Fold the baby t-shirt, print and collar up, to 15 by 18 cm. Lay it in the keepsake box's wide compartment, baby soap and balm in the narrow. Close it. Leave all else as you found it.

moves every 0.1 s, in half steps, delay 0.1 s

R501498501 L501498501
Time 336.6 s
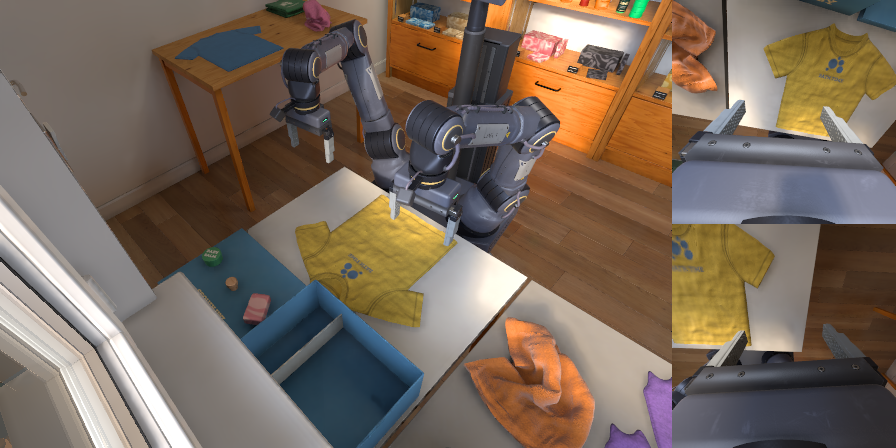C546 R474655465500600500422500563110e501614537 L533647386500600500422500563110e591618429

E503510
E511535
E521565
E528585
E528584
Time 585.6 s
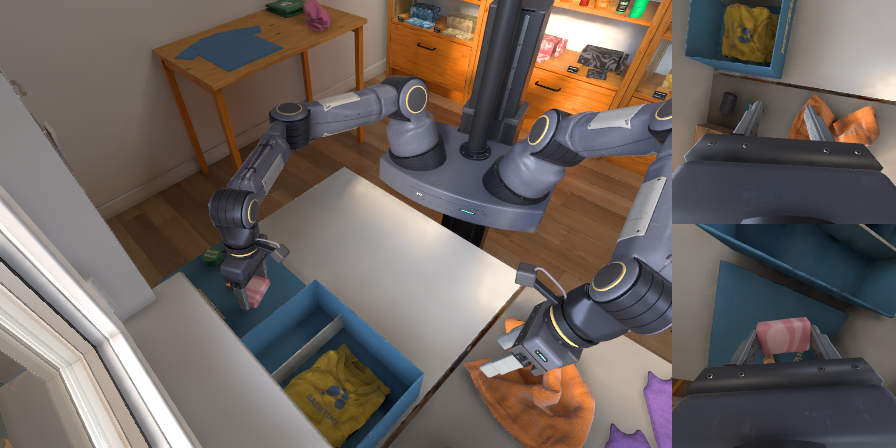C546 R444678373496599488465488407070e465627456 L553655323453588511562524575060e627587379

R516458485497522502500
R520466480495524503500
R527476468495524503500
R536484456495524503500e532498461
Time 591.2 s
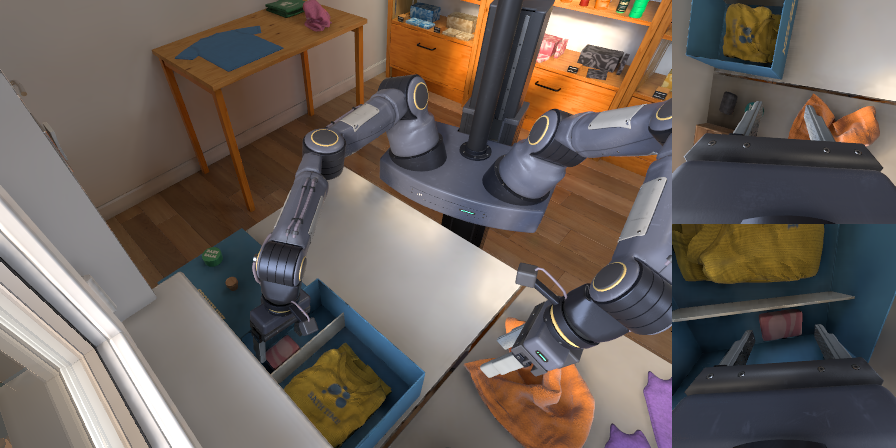C546 R459688348485598485430479432087e484632434 L553655323453588511562524575060e627587379

R510426515
R511440514e499474506
R508460512e498492504
Re502498499
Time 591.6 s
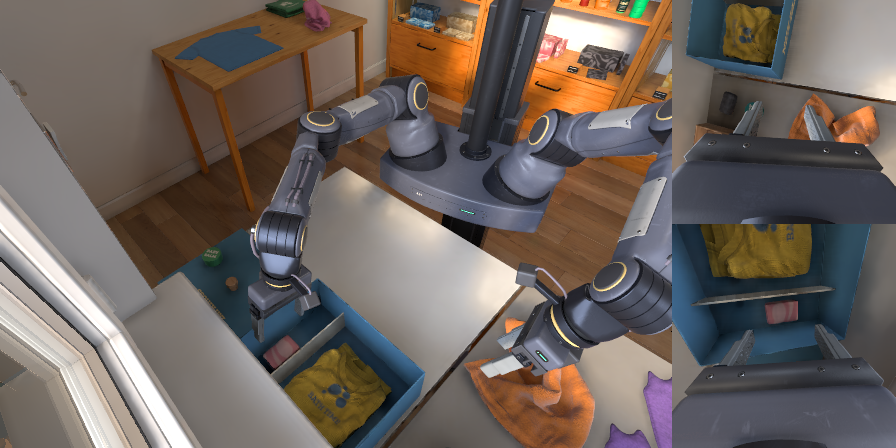C546 R462673351485598485430479432087e482623437 L553655323453588511562524575060e627587379

hold
hold
R494492516501500497500
R483484530
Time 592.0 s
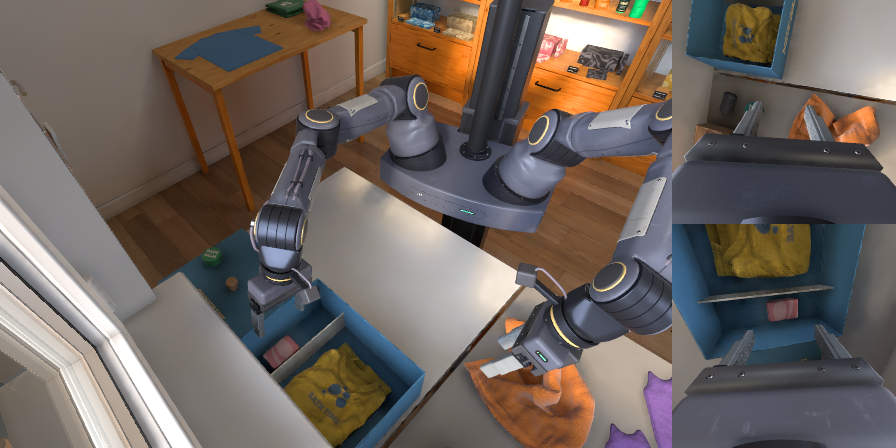C546 R462671351485598486430479432087e482622437 L553655322453588511562524575060e627587379

R475478542502500496500
R472480549504498495500
R466484555504498495500
R460488559504500495500
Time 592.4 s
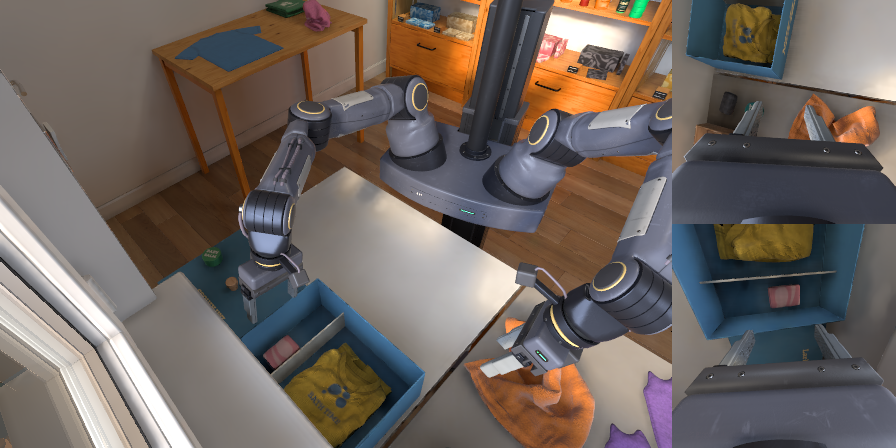C546 R457668358487598487430482431087e476620443 L553655323453588511562524575060e627587379

R454494565504500495500e462504544
R452498569504500495500
R447502572504500495500
R443504575505500497500
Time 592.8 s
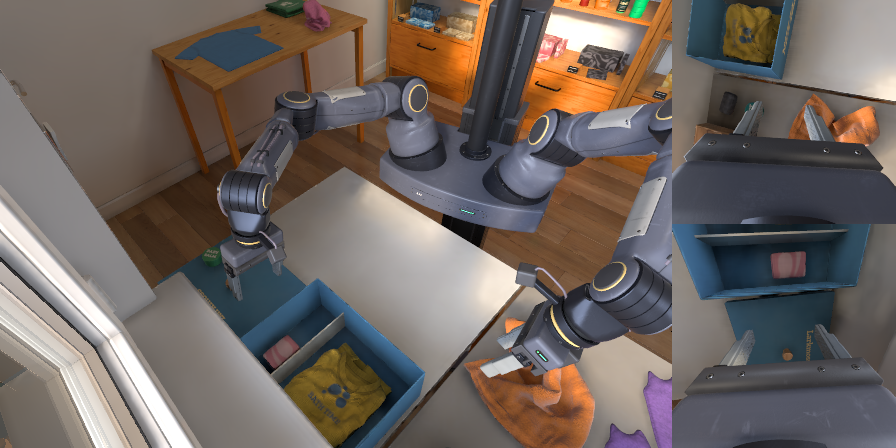C546 R448666371491599490429486431087e468619453 L553655323453588511562524575060e627587379

R442506576505500497500
R439506575504500495500e474508548
R439508572504500495500e477512541
R442510568504500495500
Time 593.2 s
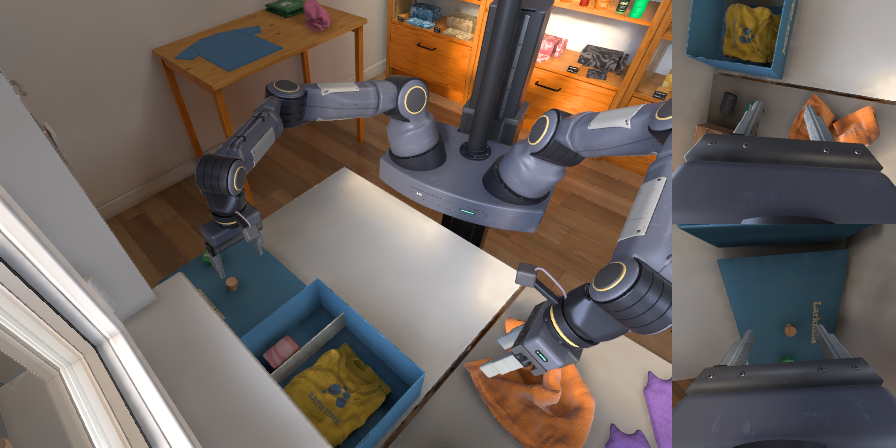C546 R436668386494600493429491430087e461619465 L553655323453588511562524575060e627587379

R444514565505500497500
R445520559505500497500
R446526553505500497500
R450528549504500495500
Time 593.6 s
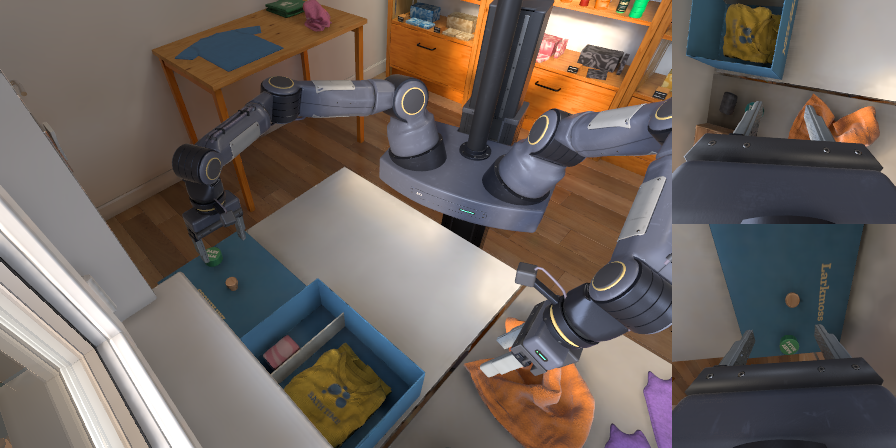C546 R423671400497600496429495430087e458620473 L553655323453588510562524575060e627587378

R454530544
R460528538503500498500e496526500
R467524531503500498500
R475520523
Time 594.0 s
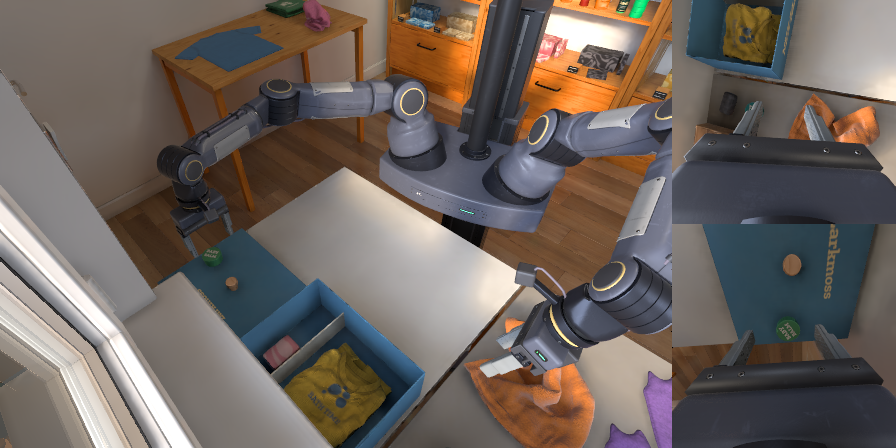C546 R413677408499600499429499430087e456624475 L553655323453588510562524575060e627587378

R484510515
hold
hold
hold
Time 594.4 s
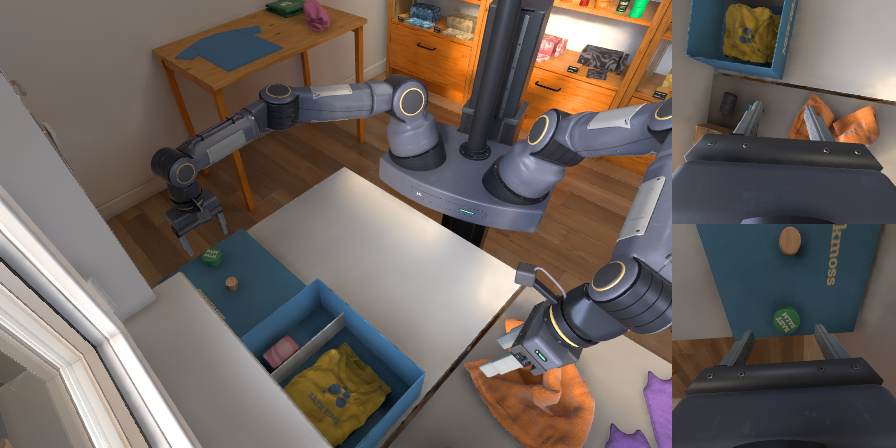C546 R409680412500600499429500430087e456626475 L553655323453588510562524575060e627587379

hold
hold
R504498500
hold
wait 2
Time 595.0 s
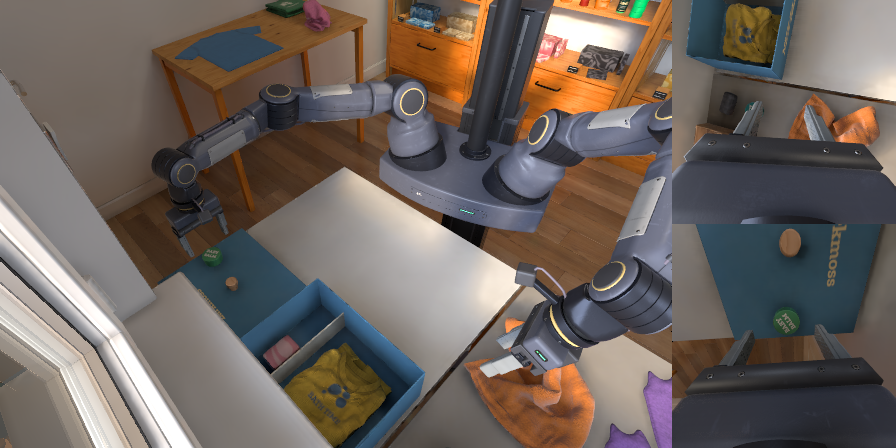C546 R410680411500600500429500430087e456626475 L553655323453588510562524575060e627587379

R501506502502500499496
R501516502
R501526502
R499528503
R499532503
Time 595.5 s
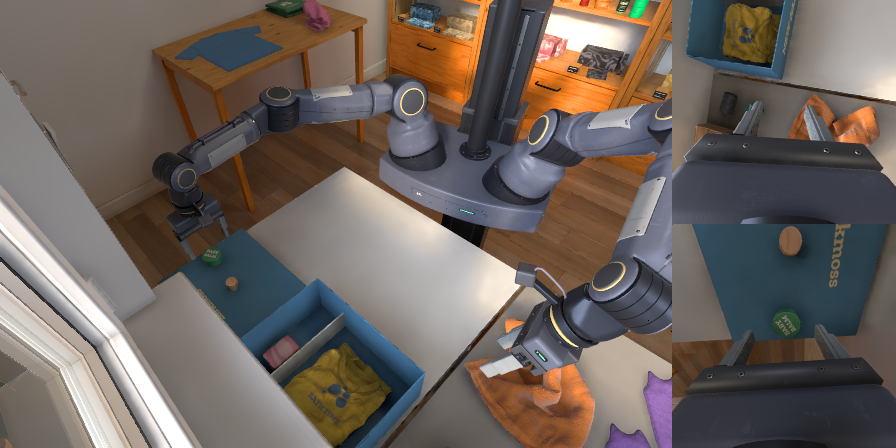C546 R410683411501600500429501430087e456628474 L553655323453588510562524575060e627587379

R501534502502502499496
R501534502
R500530500500500500496
R501526502
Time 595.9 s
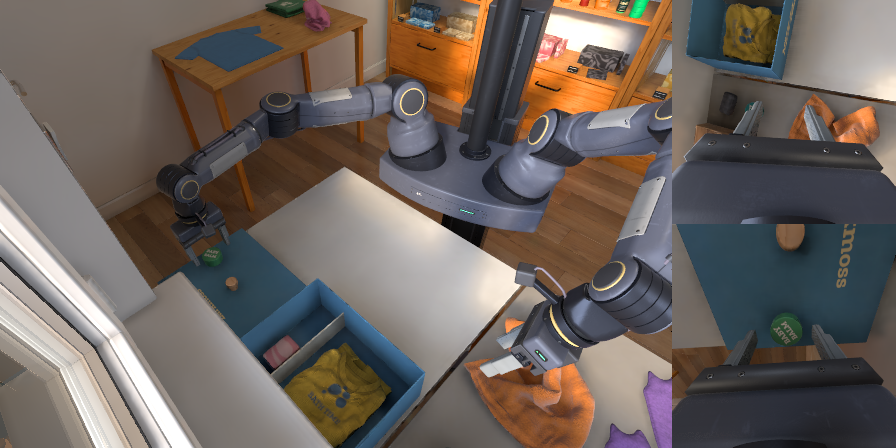C546 R409691411501600501428502431079e456631473 L553655323453588510562524575060e627587379

R501520502500500500496
R501510502
R501502502500500500497
hold
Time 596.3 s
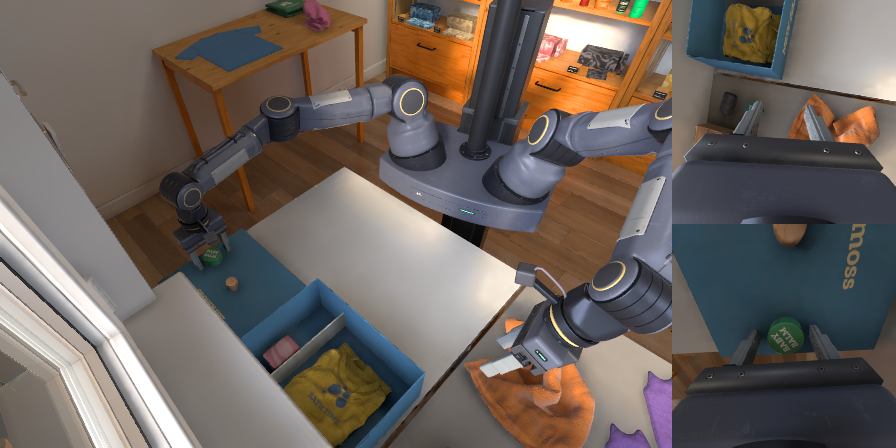C546 R409695411502600501428502430071e456634473 L553655323453588510562524575060e627587379

hold
R503498501500500500496
hold
R503498501500500500496
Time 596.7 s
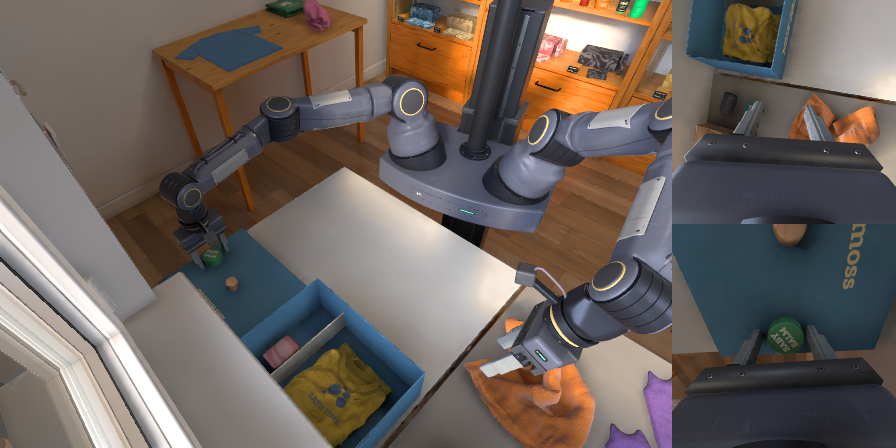C546 R409695411502600501428502430064e456634473 L553655323453588510562524575060e627587379

hold
R501498502500500500496
hold
R501498502500500500496
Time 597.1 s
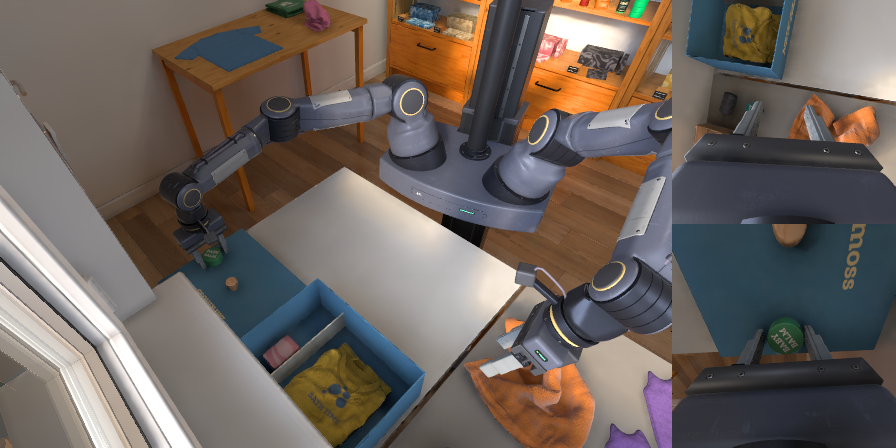C546 R409695411502600501428502430056e456634473 L553655323453588510562524575060e627587379

hold
R504498502500500500496
hold
R501498502500500500496
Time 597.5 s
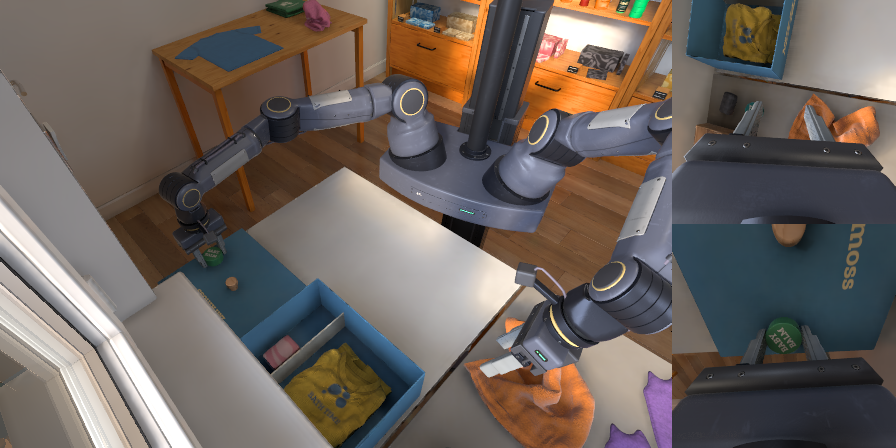C546 R409695411502600502428502430048e456634472 L553655323453588510562524575060e627587379

R501498502
R501498502500500500496
R502498503500500500505
hold
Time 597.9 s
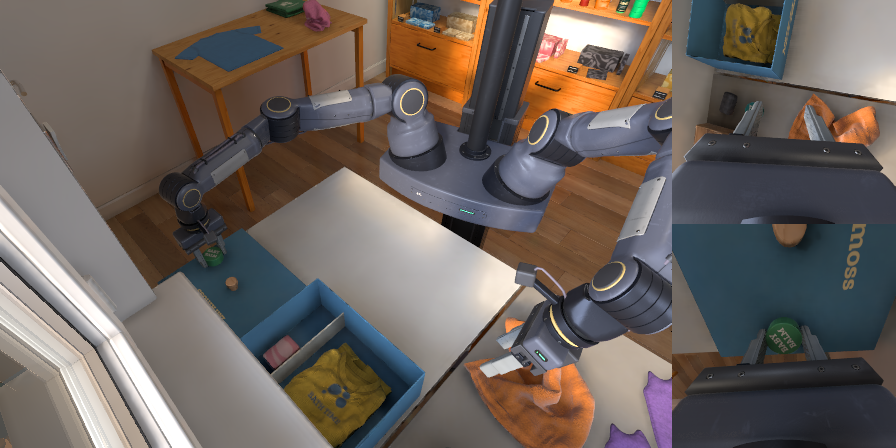C546 R409695411502600502428502430047e456634472 L553655323453588510562524575060e627587379

R503498501
hold
hold
hold
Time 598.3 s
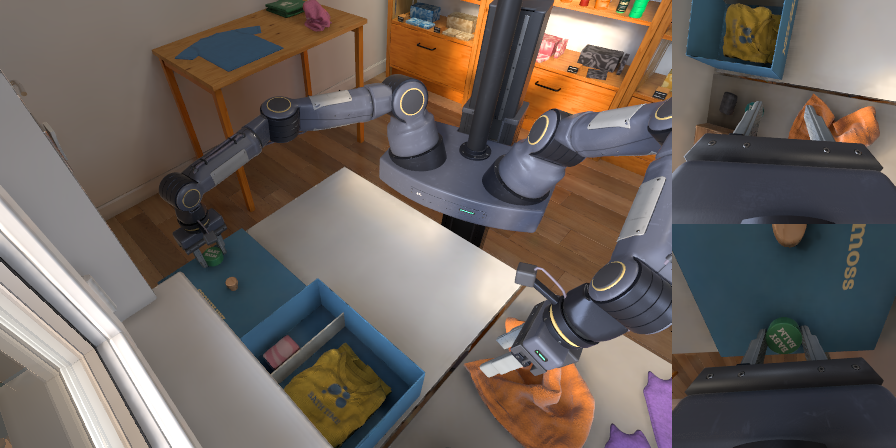C546 R409695411502600502428503430047e456634472 L553655323453588510562524575060e627587379

R504484502499500503500
R507468503e498490508
R508456502
R512454500498500501500
R517454496497500502500
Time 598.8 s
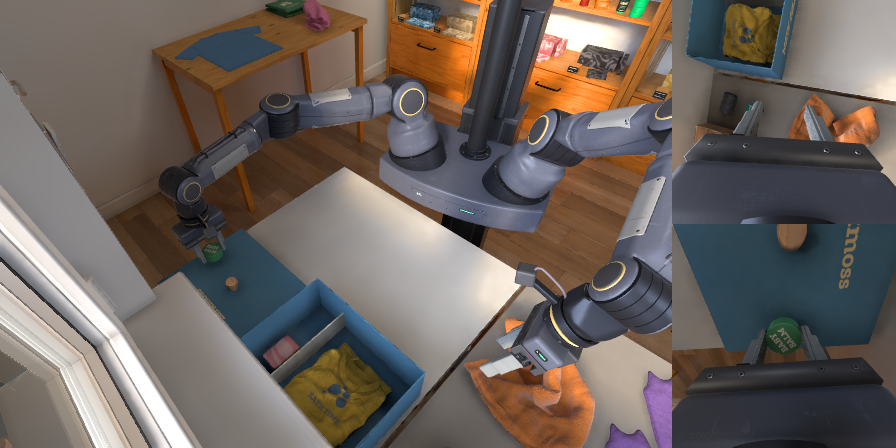C546 R410690411501600501428502430047e456631474 L553655323453588510562524575060e627587379

R518454495
R526460488498500501500
R535462480
R547464470
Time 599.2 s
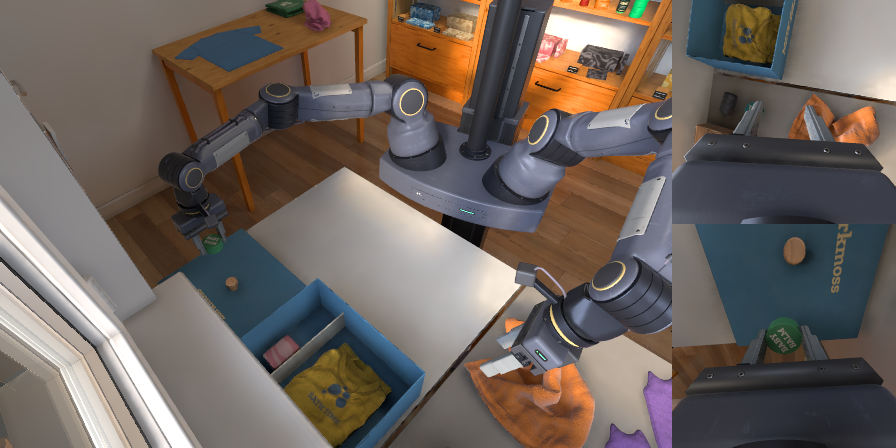C546 R414681409499600500428499430047e456625476 L553655323453588510562524575060e627587379

R554464463e510486482
R563470457498500501500e508492478
R568472451e512490474
R567476450498502501500e513490465
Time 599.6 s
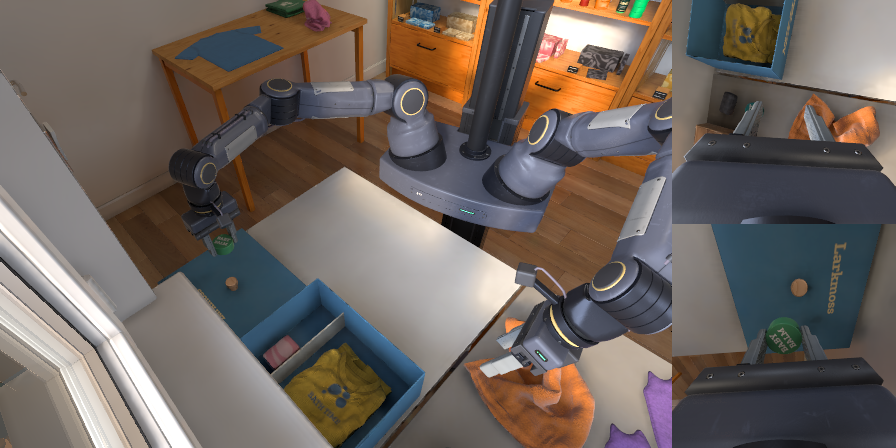C546 R424675402499600499428499430047e457622474 L553655323453588510562524575060e627587378

R567478450e516492461
R567482452e517494460
R567484452e521492458
R567486450e523496454
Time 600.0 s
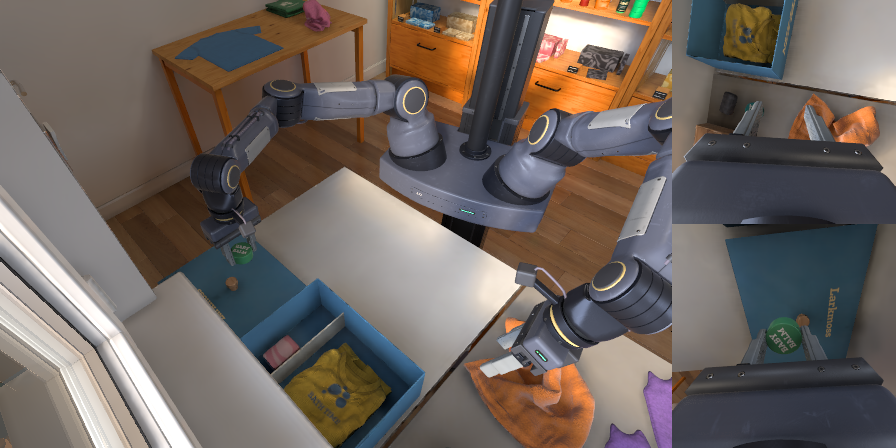C546 R440670390498600499427498431047e461620465 L553655323453588511562524575060e627587379

R569486448500502500500e526496452
R569488448e529500448
R567490450e531500449
R565494449e535502447
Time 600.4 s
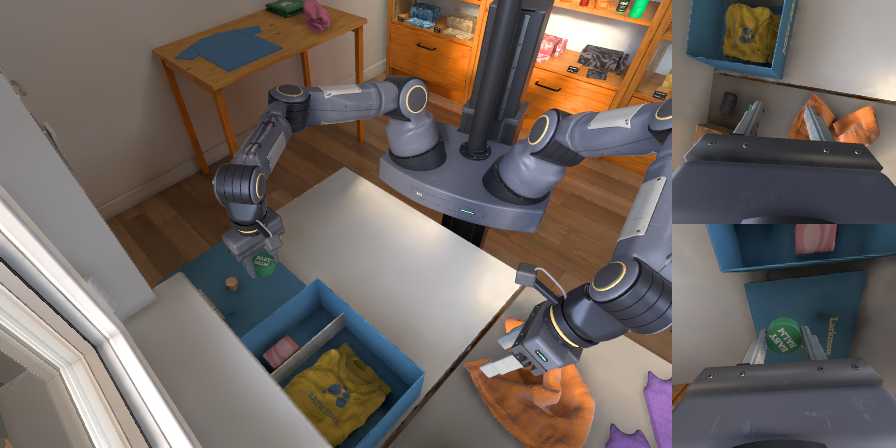C546 R452668380498600499427498432047e465619458 L553655323453588510562524575060e627587379

R563498450e536508446
R564510447
R562520448500502500500
R551532458501502497500
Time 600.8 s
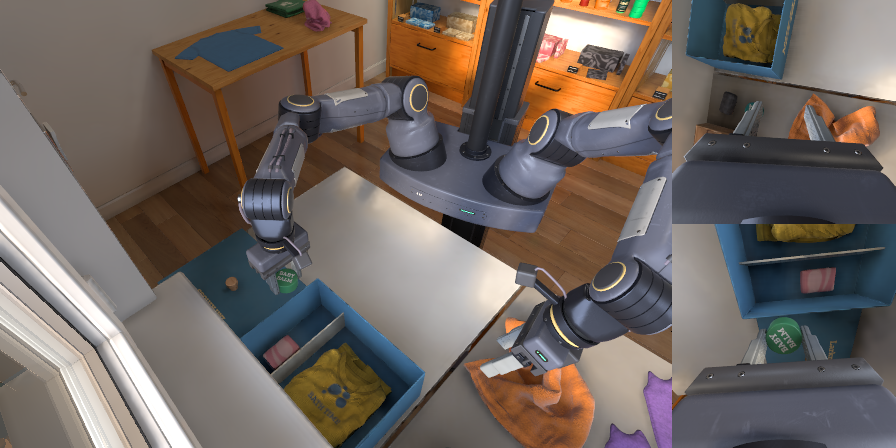C546 R465668369498600499427498432047e473620447 L553655323453588510562524575060e627587379

R537538472501500497500
R520544487
R509546496500500500500
R503550501502500499500
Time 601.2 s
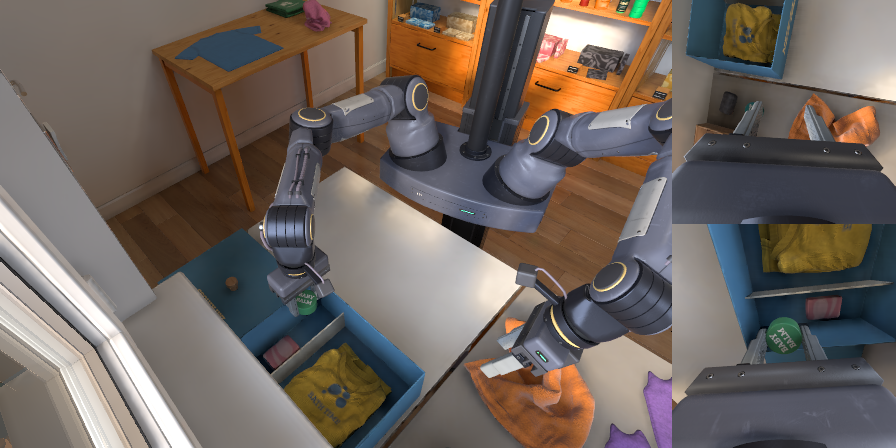C546 R474676362500600500426500432047e478624440 L553655322453588511562524575060e627587379

R503552501
R503554501
R501550502e498536494
R500546504
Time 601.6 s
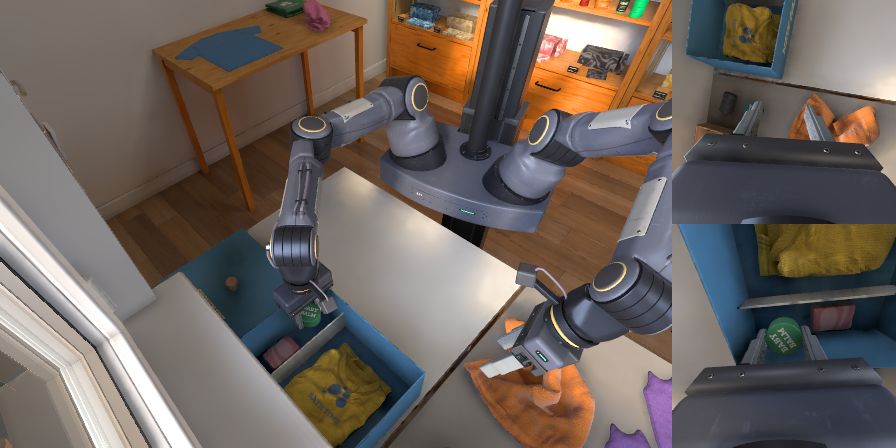C546 R474687361500600501426501432047e478629439 L553655322453588511562524575060e627587379

R499540503499500498500
R499522503
R499506503500500500500
hold
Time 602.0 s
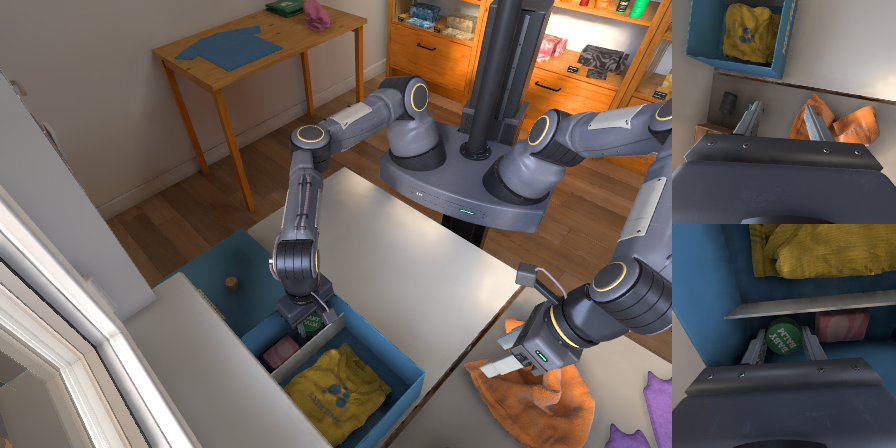C546 R474696361501600501426501432047e477634440 L553655322453588511562524575060e627587379

R501498502
hold
hold
R499498503
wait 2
R499500503
R499504503
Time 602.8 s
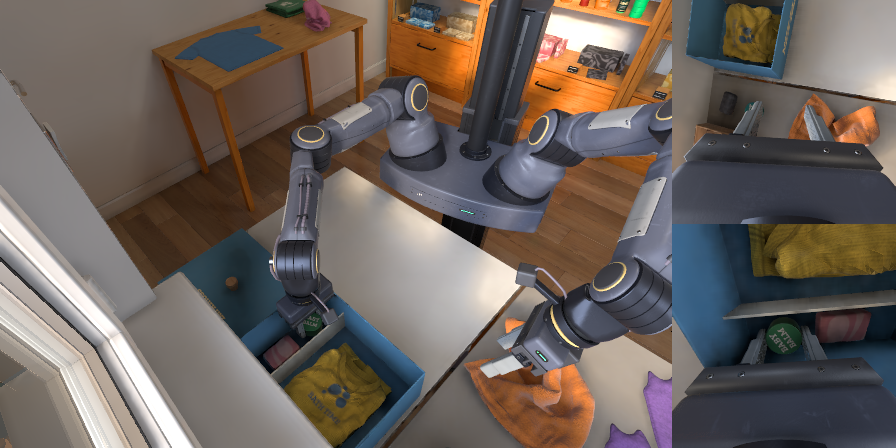C546 R474696361501600501426501432047e477634439 L553655323453588511562524575060e627587379

R500506504
R500508504502500499500
R499510503
R501510502
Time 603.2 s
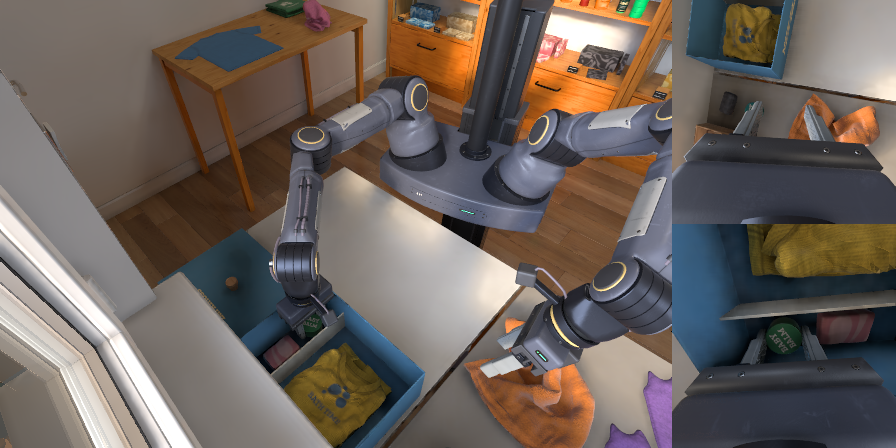C546 R474698362501600502426502432047e477635439 L553655323453588511562524575060e627587379

R501510502
R499510503
R499510503
R499506503
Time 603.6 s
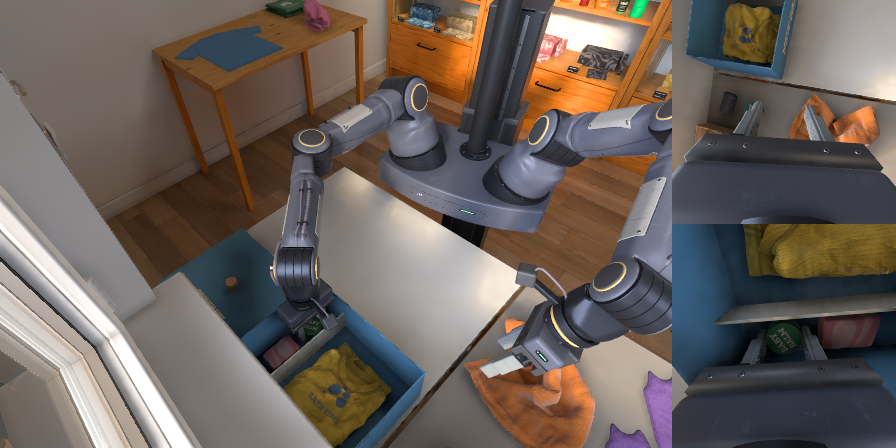C546 R474700362501600502427502432047e477636439 L553655323453588511562524575060e627587379

R501504502
R501498502
hold
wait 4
R500498504500500500511
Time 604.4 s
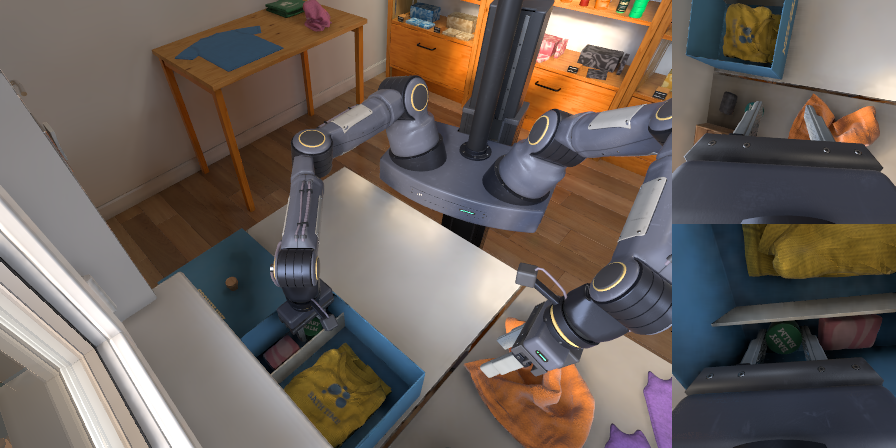C546 R474701362501600502426502432047e477637439 L553655323453588511562524575060e627587379

hold
hold
R501498502
hold
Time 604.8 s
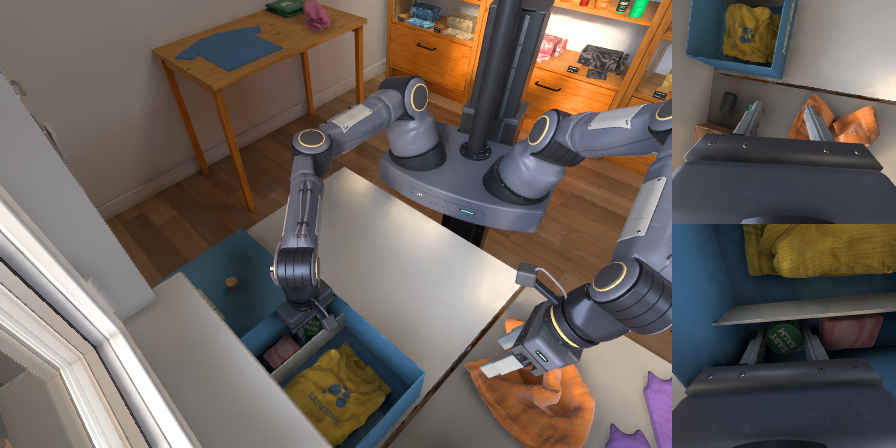C546 R474701362501600502426502432058e477637439 L553655323453588511562524575060e627587379

hold
R499490503
R499474503
R501454502497500499500
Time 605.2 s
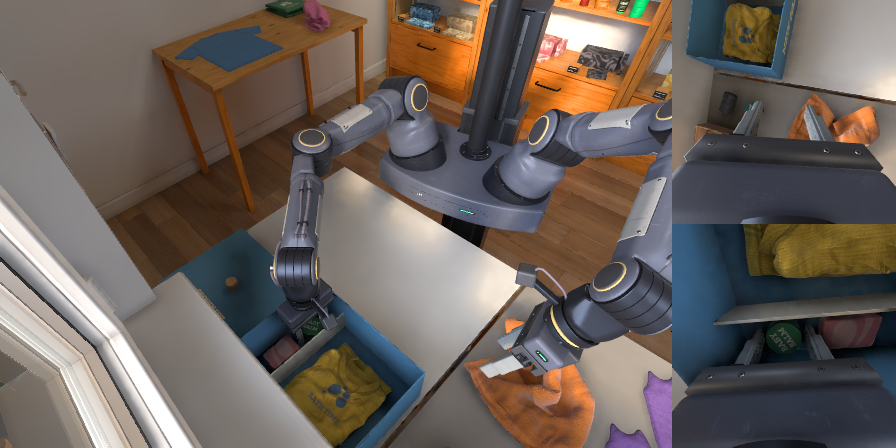C546 R474699362501600502426502432058e477636439 L553655322453588511562524575060e627587379

R501440502
R499430503497500502500
R498424501496500505500
R498422501496500505500e504468502
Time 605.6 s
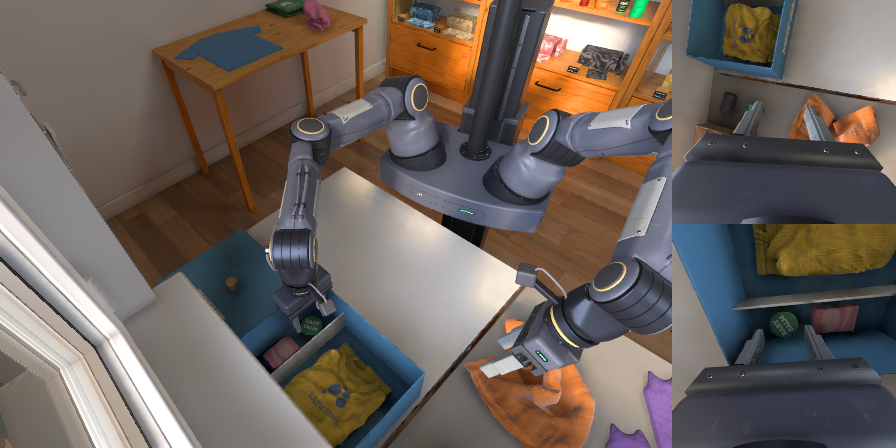C546 R474687362500600500426500432058e477630440 L553655323453588511562524575060e627587379

R497426502494500506500
R495436503494500506500
R493444504496500505500
R496460505497500502500
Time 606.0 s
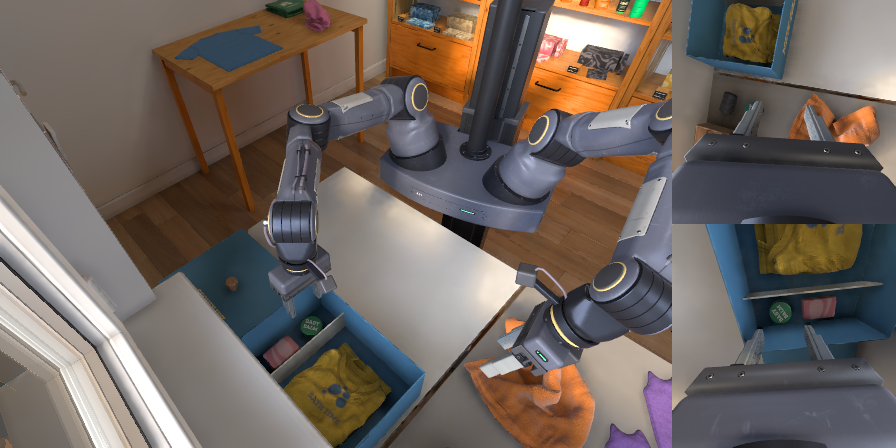C546 R473672362496600496427494432058e477622442 L553655323453588511562524575060e627587379

R498480504498500501500
hold
hold
hold
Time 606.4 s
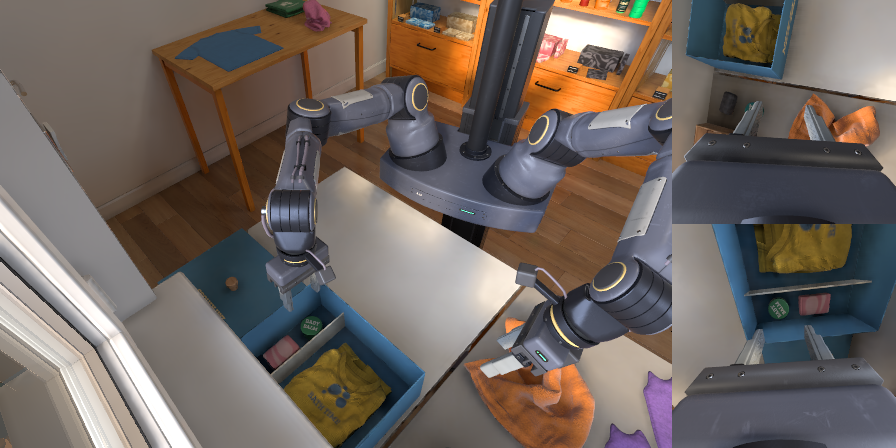C546 R472668362495600495427493432058e477619443 L553655322453588511562524575060e627587379

R497498507498506501500
R490494511496512500500
R485492514496516500500
R483492518494518502500
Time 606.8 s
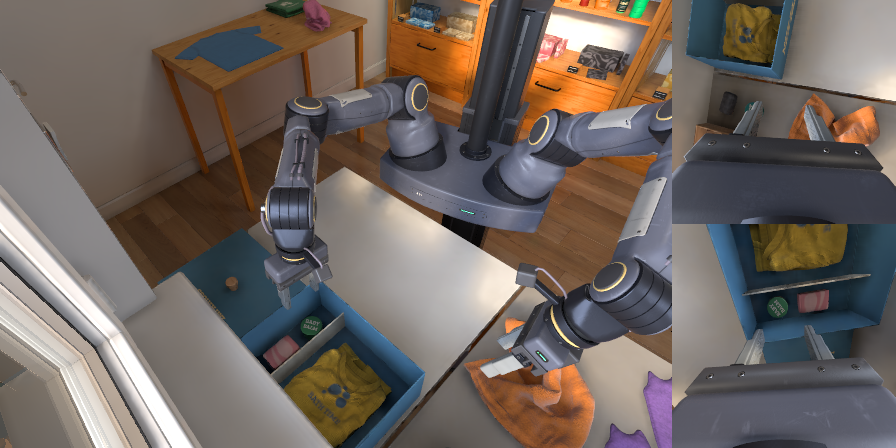C546 R471668363495600494423492437058e476619444 L553655323453588511562524575060e627587379

R481492519494522502500
R478492521492524503500
R476492522492526503500
R475492523492528503500e480498527
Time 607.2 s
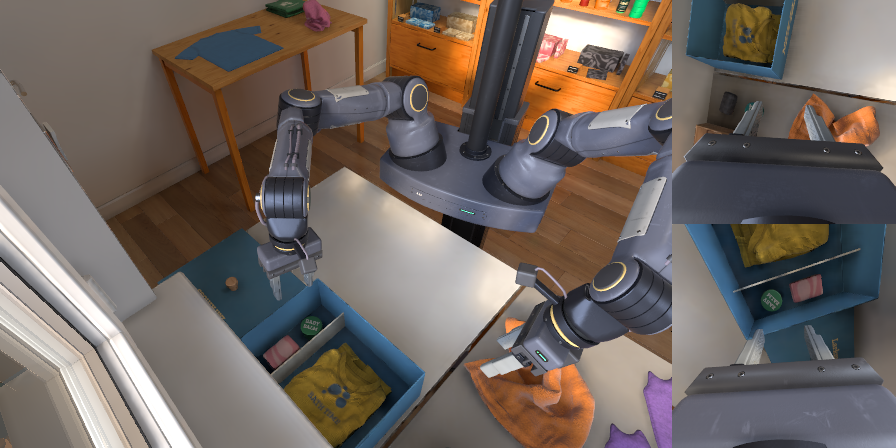C546 R467667366492599490414488450058e472617450 L553655323453588511562524575060e627587379

R473494525492530503500e481500529
R471496526492532503500e482498531
R468496528491534504500
R468496528489534502500
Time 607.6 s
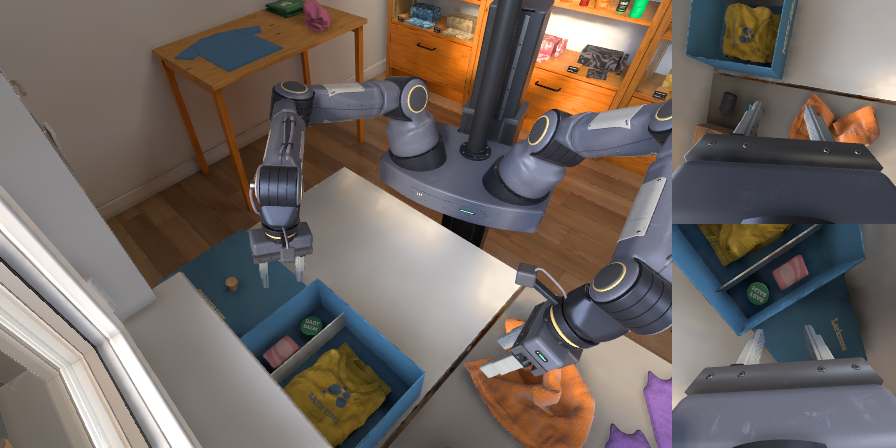C546 R460666372486598486405483475058e466615458 L553655323453588511562524575060e627587379

R466500529490534499500
R466502529489534498500
R465502530487534499500
R462504534487536499500e481502541
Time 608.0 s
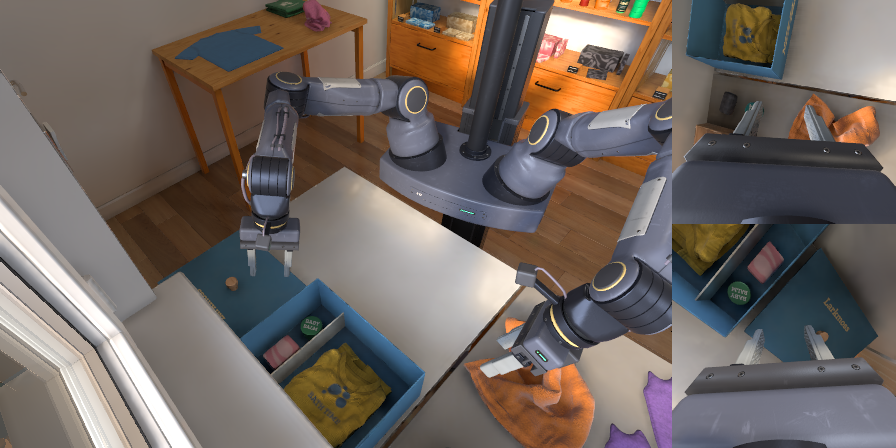C546 R454666377483597483402483497058e463614464 L553655323453588511562524575060e627587379

R461508532487536499500e482508538
R463510528488534496500
R463512528489534498500
R465512527487534499500
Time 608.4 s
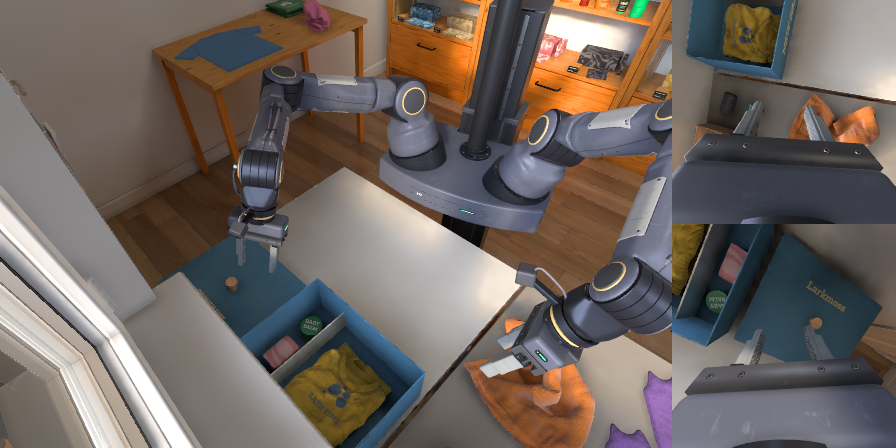C546 R445668383480596479404485524058e460614473 L553655323453588511562524575060e627587379

R466514524487532499500
R466514524489530498500
R468518521491528497500e490514518
R470522517489528498500e491516515
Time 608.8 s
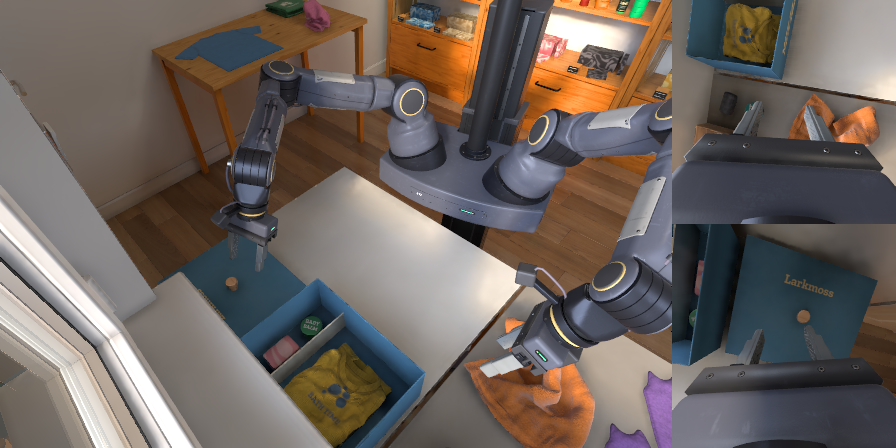C546 R438671388476594476412489547058e458614480 L553655323453588511562524575060e627587378

R473530513489526498500e491520513
R473534510491524497500e492524510
R477534508491522497500
R478534507492520498500
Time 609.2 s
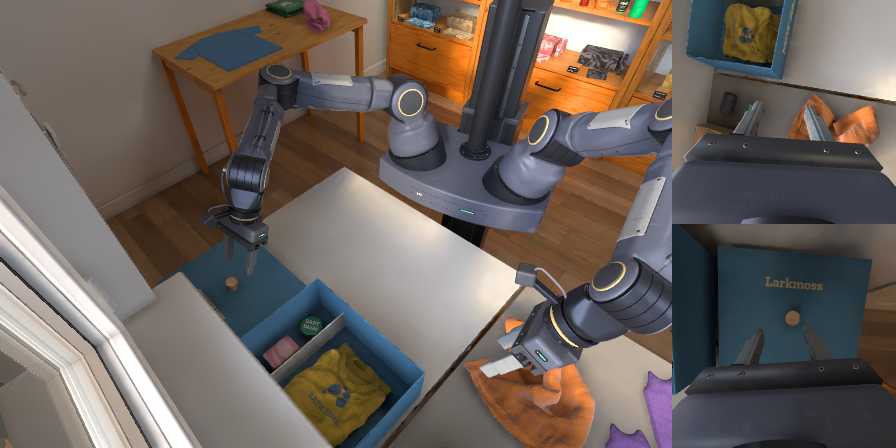C546 R432678390474593474422496563058e456618483 L553655323453588511562524575060e627587378

R481532507493516497500
R484526505494514499500
R492514503497508499500
R498504501
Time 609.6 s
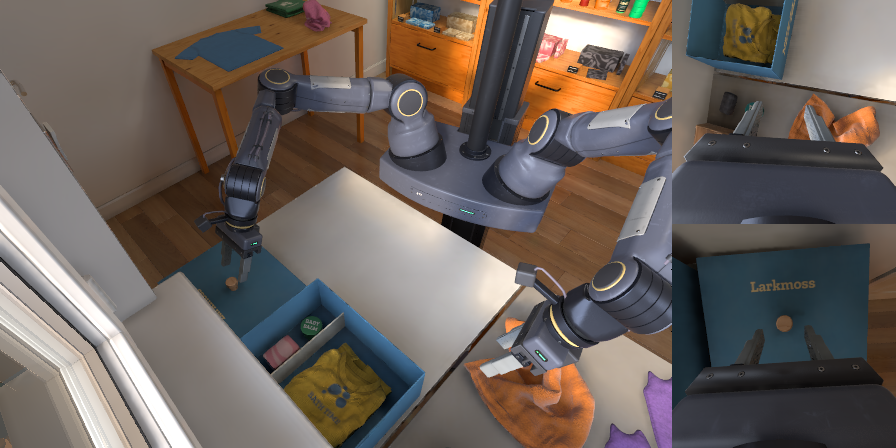C546 R428684391472592473430500571058e455621484 L553655323453588510562524575060e627587378

hold
hold
R500504500498500501496
R498512497
R494520494
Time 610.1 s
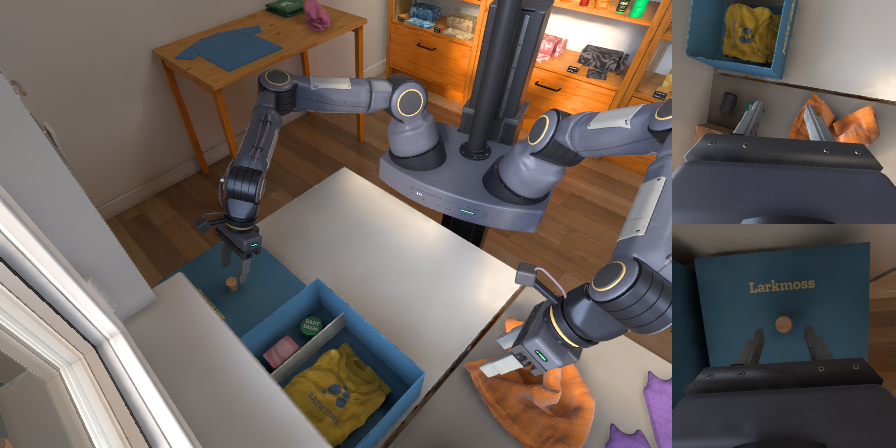C546 R428685391472592473430500572058e455622484 L553655323453588510562524575060e627587378

R493524493
R493526493
R493526493500500500496
R491520494e500522488
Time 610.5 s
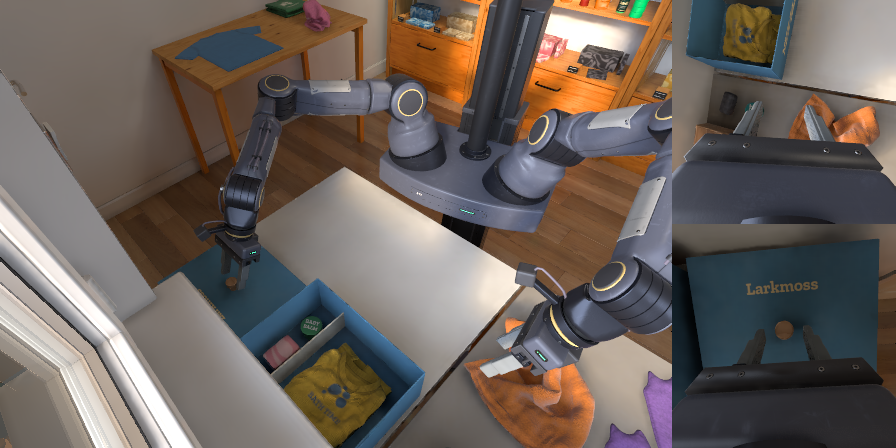C546 R426690389472592473430500572054e454625482 L553655323453588510562524575060e627587378

R495516496500500500496e499522491
R497508499
hold
hold
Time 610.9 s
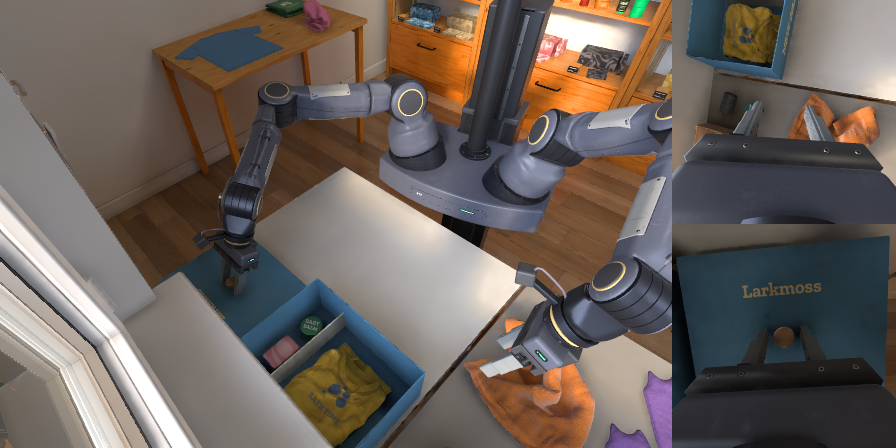C546 R425694388472592473430500572046e454628481 L553655323453588510562524575060e627587378

hold
R503498501498500501460
R503498501498500501460
R501498502500500500468
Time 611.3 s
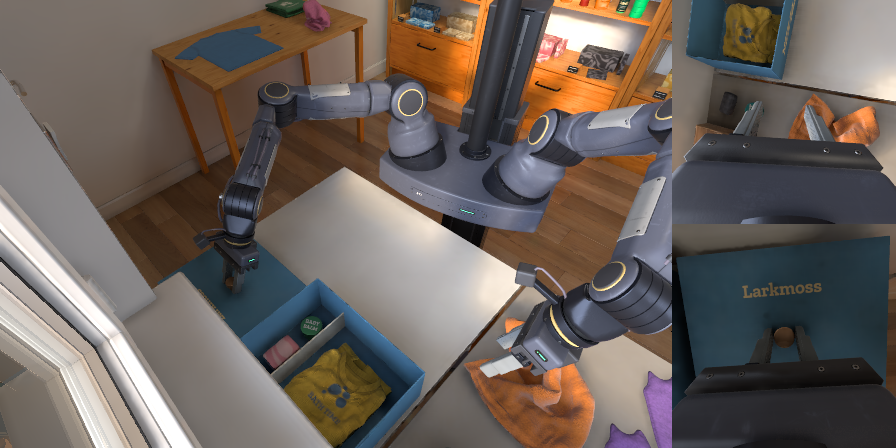C546 R425694388472592472430500572027e454628481 L553655323453588510562524575060e627587378

hold
hold
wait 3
R501490502
R499482503
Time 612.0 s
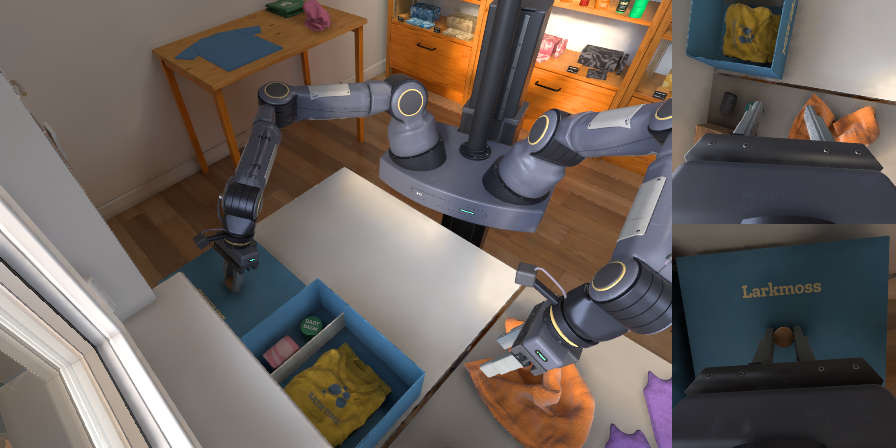C546 R425694388472592472430500572026e454628481 L553655323453588510562524575060e627587378

R500472504
R502468503
R502462503
R502460503
